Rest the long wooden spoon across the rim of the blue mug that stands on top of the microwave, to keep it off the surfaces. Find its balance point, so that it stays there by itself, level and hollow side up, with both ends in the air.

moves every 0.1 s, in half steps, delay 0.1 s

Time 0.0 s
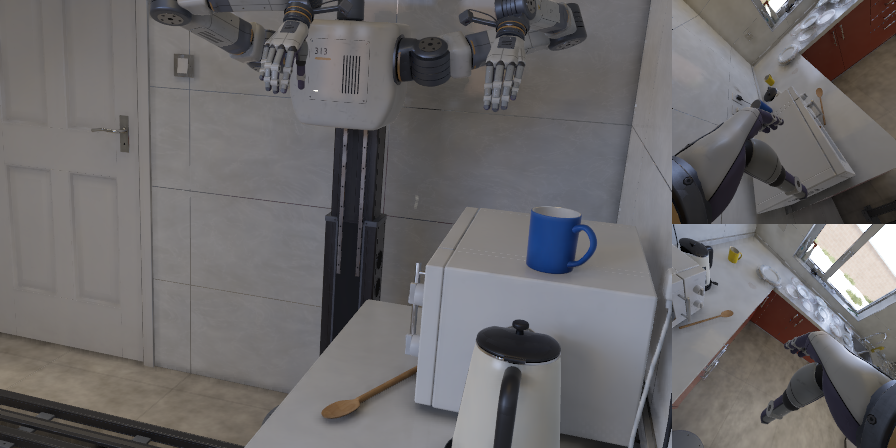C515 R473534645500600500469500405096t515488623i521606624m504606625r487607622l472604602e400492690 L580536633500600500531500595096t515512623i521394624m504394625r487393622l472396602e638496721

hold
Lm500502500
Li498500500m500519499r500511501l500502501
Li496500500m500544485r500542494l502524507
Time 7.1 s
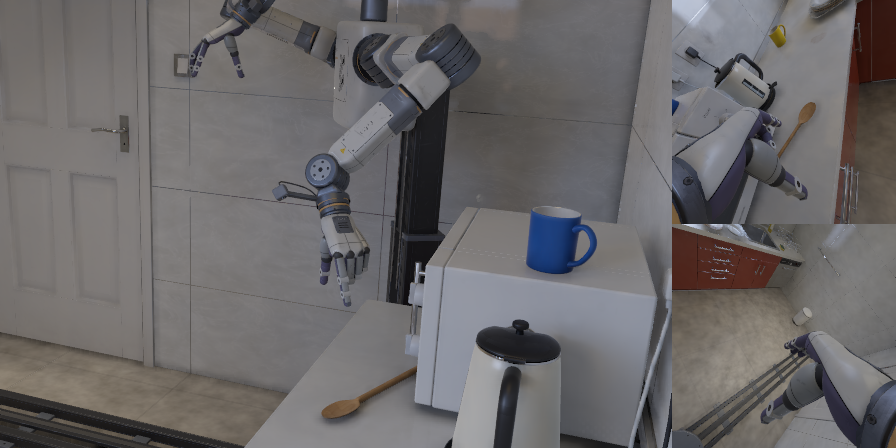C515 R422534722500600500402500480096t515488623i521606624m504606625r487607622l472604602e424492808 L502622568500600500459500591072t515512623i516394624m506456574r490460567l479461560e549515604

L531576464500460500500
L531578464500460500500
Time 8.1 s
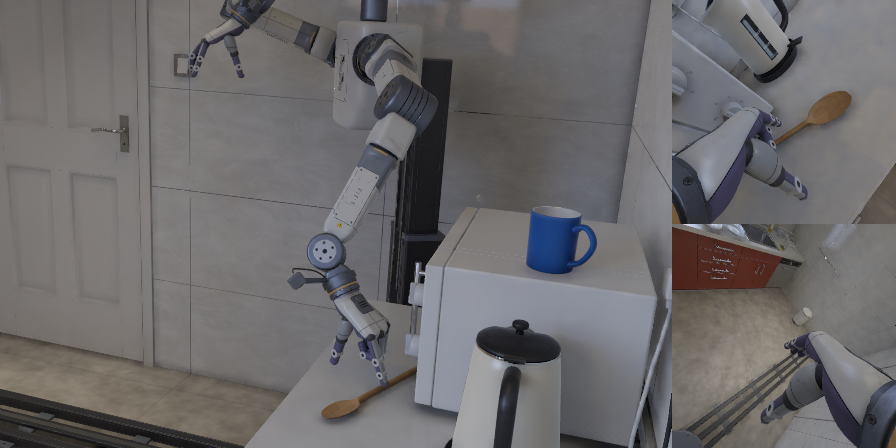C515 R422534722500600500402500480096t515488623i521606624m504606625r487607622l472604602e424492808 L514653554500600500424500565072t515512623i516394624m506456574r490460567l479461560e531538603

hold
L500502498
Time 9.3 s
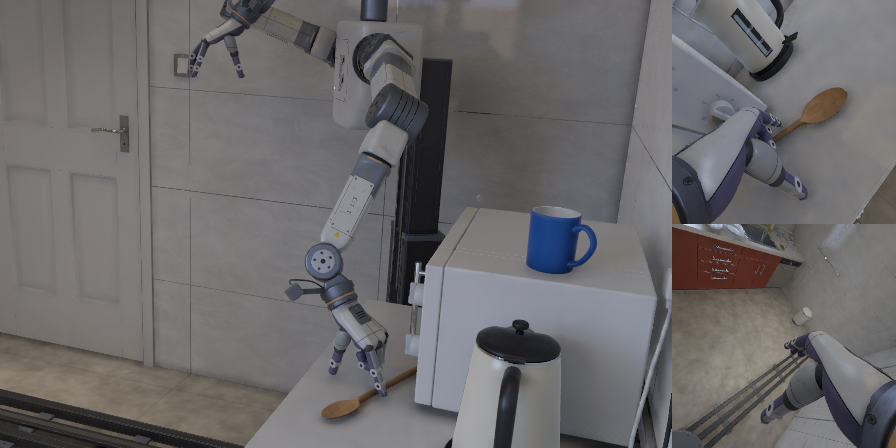C515 R422534722500600500402500480096t515488623i521606624m504606625r487607622l472604602e424492808 L513658553501600501424500565072t515512623i516394624m506456574r490460567l479461560e527542604

L500510500
L500510500
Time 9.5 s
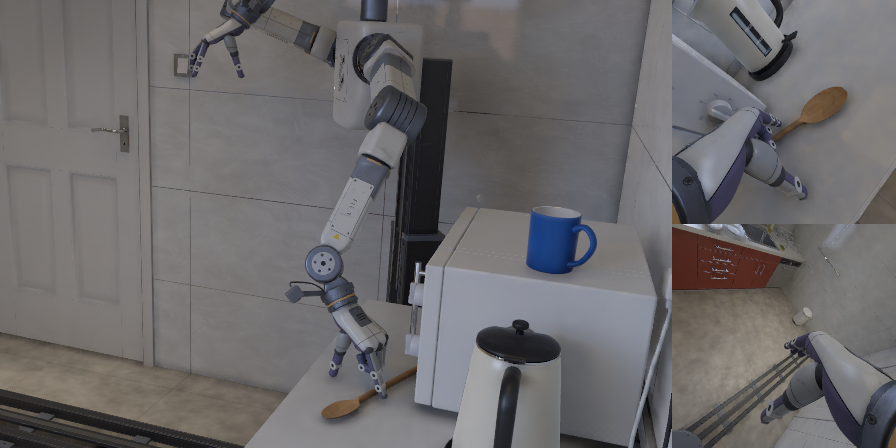C515 R422534722500600500402500480096t515488623i521606624m504606625r487607622l472604602e424492808 L513659552501600500424500565072t515512623i516394624m506456574r490460567l479461560e526543604

L500510500
L500510500
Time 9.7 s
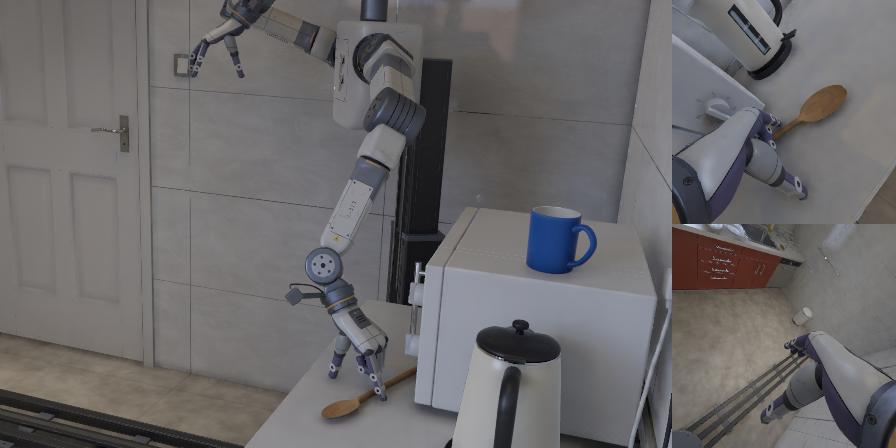C515 R422534722500600500402500480096t515488623i521606624m504606625r487607622l472604602e424492808 L513660552501600500424500565072t515513623i515394624m506456574r490460567l479461560e526544604

L500500500
hold
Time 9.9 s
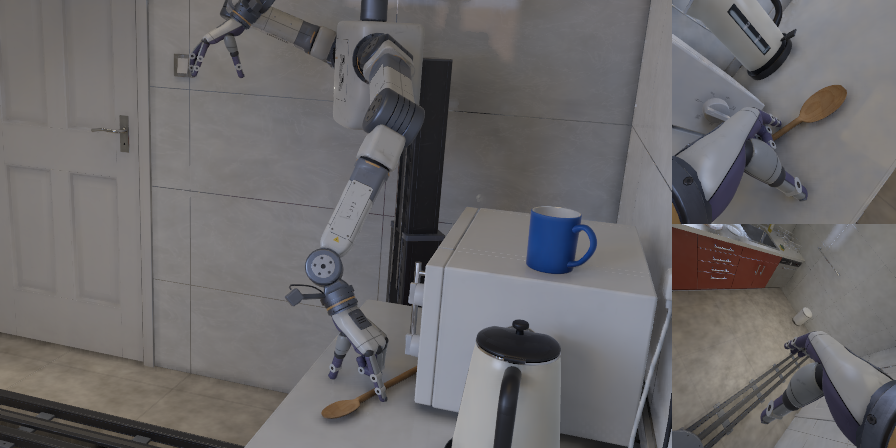C515 R422534723500600500402500480096t515488623i521606624m504606625r487607622l472604602e424492808 L513660552501600500424500565073t515513623i515394624m506456574r490460567l479461560e526545605

L500500500
hold
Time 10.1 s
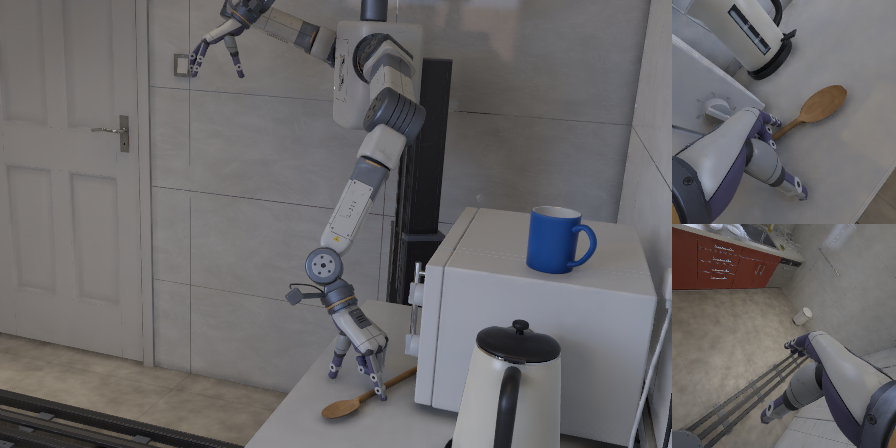C515 R422534722500600500402500480096t515488623i521606624m504606625r487607622l472604602e424492808 L513660552501600500424500565073t515513623i515394624m506456574r490460567l479461560e526544604

hold
hold
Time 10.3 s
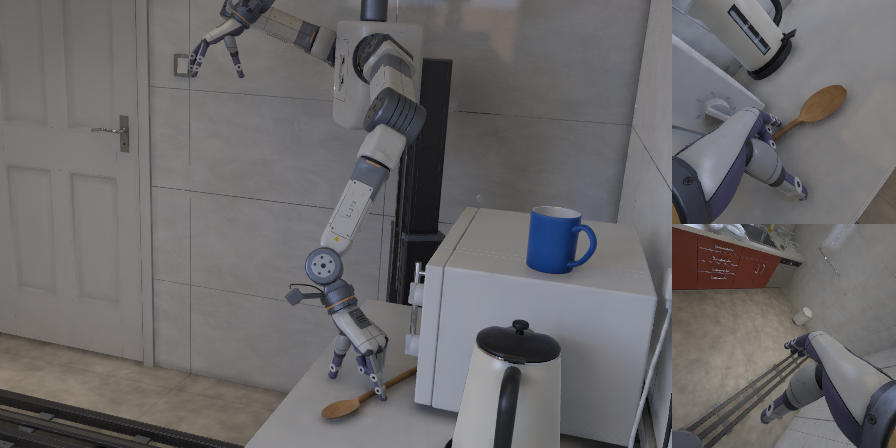C515 R422534722500600500402500480096t515488623i521606624m504606625r487607622l472604602e424492808 L513660552501600501424500565073t515513623i515394624m506456574r490460567l479461560e526544604

L497500503t500499500
L493498504
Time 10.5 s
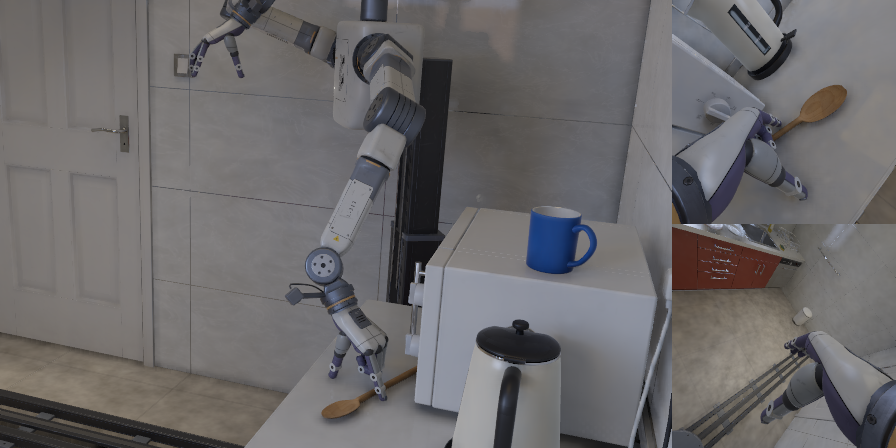C515 R422534722500600500402500480096t515488623i521606624m504606625r487607622l472604602e424492808 L513660553501600500424500565072t515512623i515394624m506456574r490460567l479461560e526544604

L487498507
L482498510
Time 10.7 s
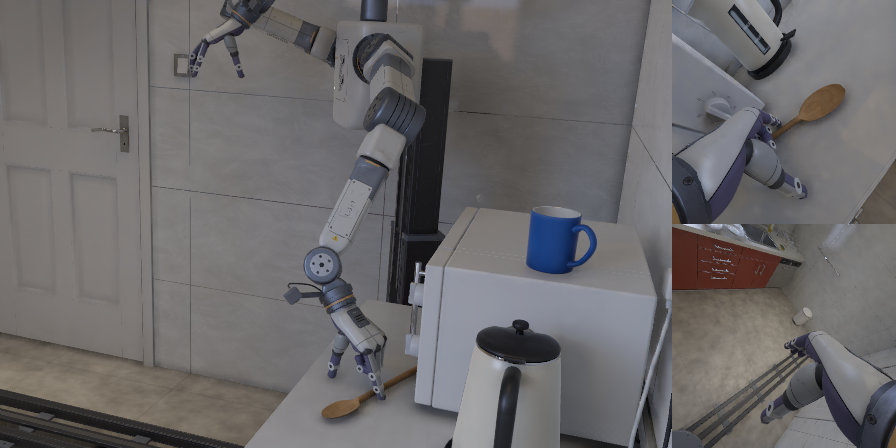C515 R422534722500600500402500480096t515488623i521606624m504606625r487607622l472604602e424492808 L513660553501600501424500565071t515511623i515394624m506456574r490460567l479461560e526544604

L477500514
L471500515t500501500
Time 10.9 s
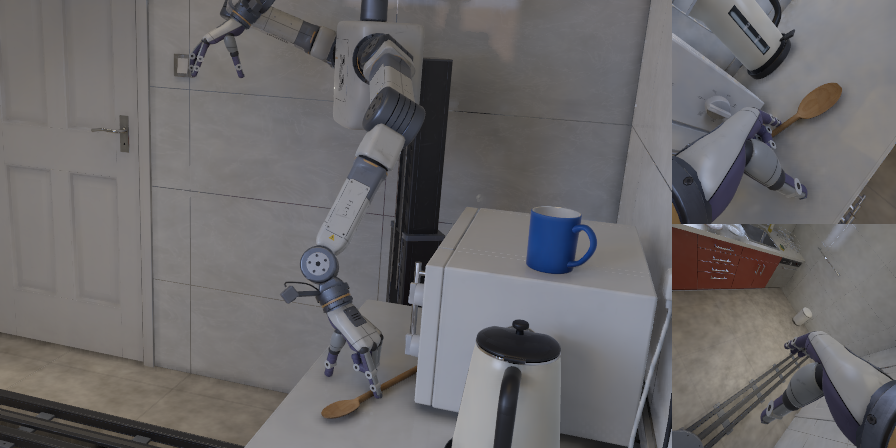C515 R422534722500600500402500480096t515488623i521606624m504606625r487607622l472604602e424492808 L511659554501600500424500565072t515512623i515394624m506456574r490460567l479461560e526544604

L468500514
L468500514
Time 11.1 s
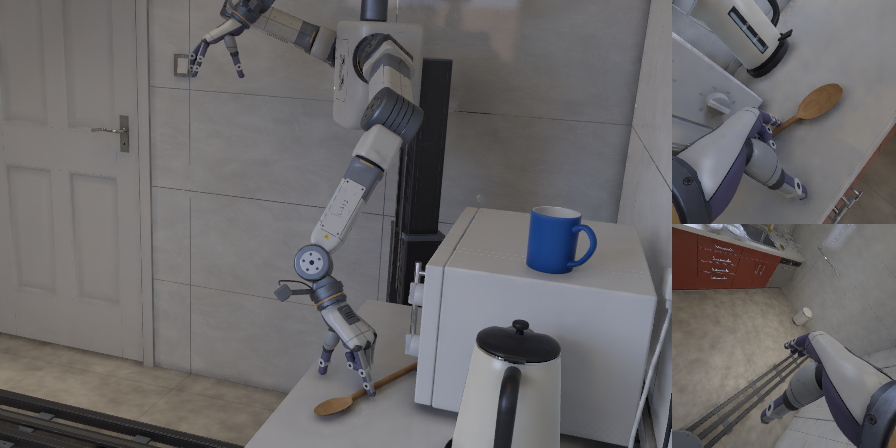C515 R422534722500600500402500480096t515488623i521606624m504606625r487607622l472604602e424492808 L507659556501600500424500565072t515512623i515394624m506456574r490460567l479461560e525544604

L472500513
L476500510
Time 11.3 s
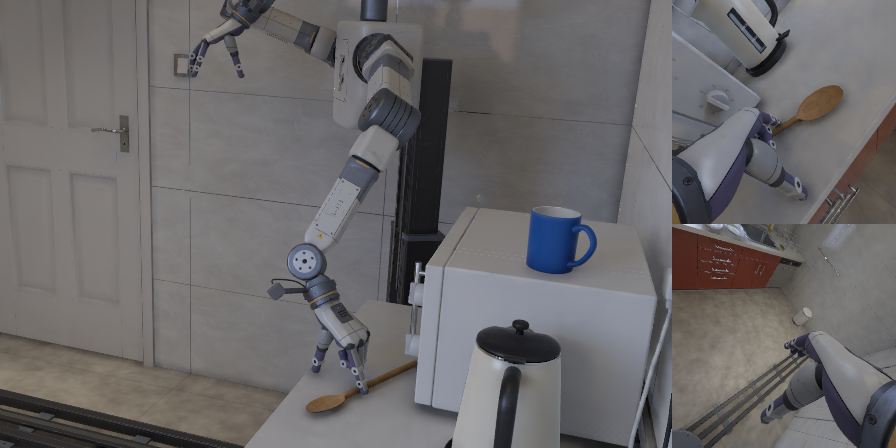C515 R422534722500600500402500480096t515488623i521606624m504606625r487607622l472604602e424492808 L504659557501600500424500565073t515513623i515394624m506456574r490460567l479461560e524545605

L487500505
hold
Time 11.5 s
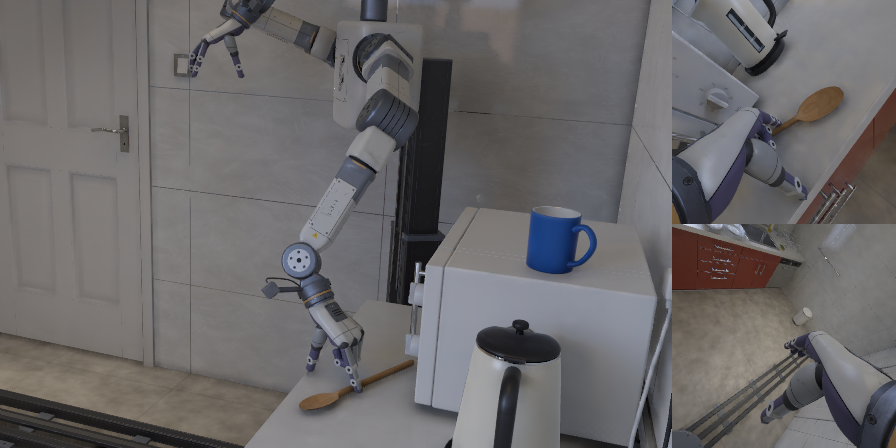C515 R422534722500600500402500480096t515488623i521606624m504606625r487607622l472604602e424492808 L502659558501600500424500565073t515513623i515394624m506456574r490460567l479461560e523545605

hold
L505498497t500494502i499505502
L509494496500502500500t500488502i499511502
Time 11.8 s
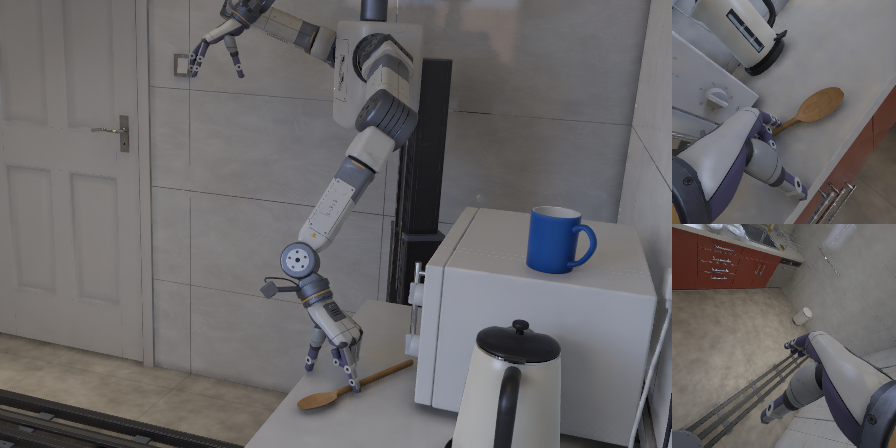C515 R422534722500600500402500480096t515488623i521606624m504606625r487607622l472604602e424492808 L502659558501600500424500565073t515513623i515394624m506456574r490460567l479461560e522546605

L513492493500504500500i500511501
L514494491t500489499i500513496
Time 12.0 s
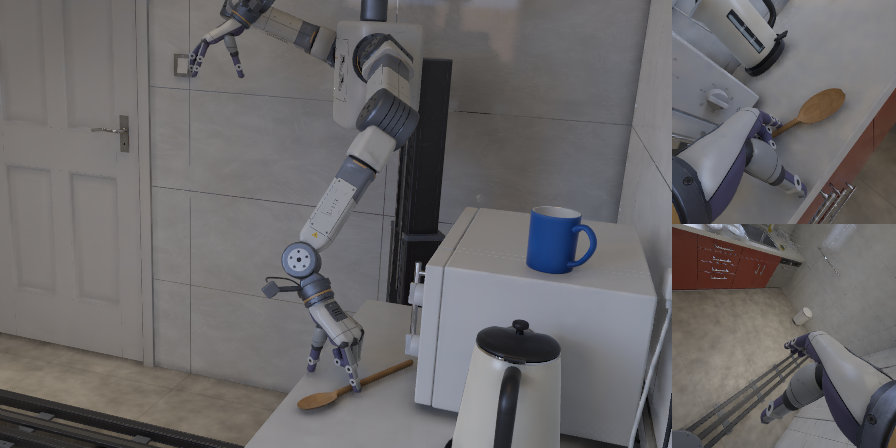C515 R422534722500600500402500480096t515488623i521606624m504606625r487607622l472604602e424492808 L503659558501600500425500566064t515507624i515400625m506456574r490460567l479461560e523545605

L516496490500504502500t500492495i500511491
L516498488t500491490i501514483
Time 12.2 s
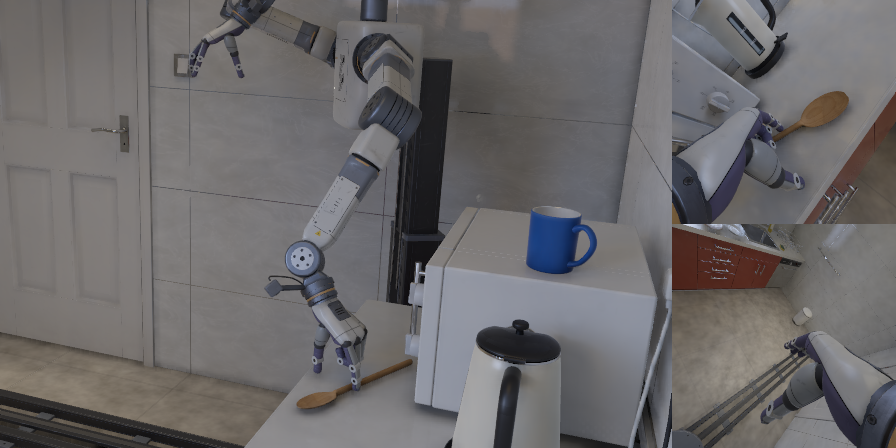C515 R422534722500600500402500480096t515488623i521606624m504606625r487607622l472604602e424492808 L504658557501600500426500567053t515500625i515408625m506456574r490460567l479461560e524544604

L514498489500504500500t500488483i501511486
L512500491t501489486i502510491
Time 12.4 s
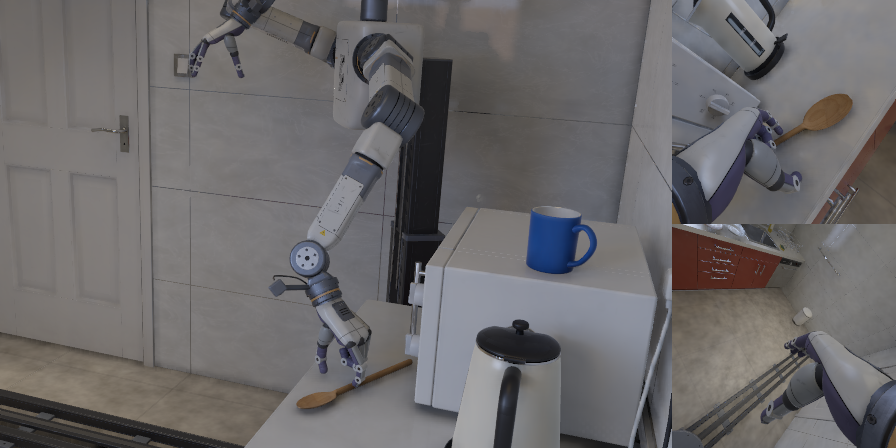C515 R422534722500600500402500480096t515488623i521606624m504606625r487607622l472604602e424492808 L506658556500600501426499568041t515493620i515418616m506456574r490460567l479461560e525543604

L513500493498504500500t501488491i501509498
L513500493t501490497i501505500
